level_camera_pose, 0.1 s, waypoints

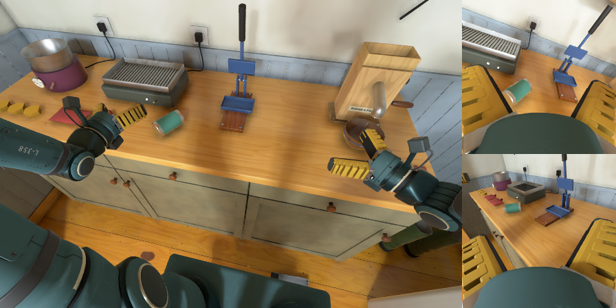R 265 378 314, -63 7 77, 77 -6 64, 87. L -289 380 452, 25 7 97, 95 -19 -23, 87. Camera 640, 0 79 61, 100 0 0
R566595329437507577577494564087 L428595363525507597595481477087

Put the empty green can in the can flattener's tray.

hold
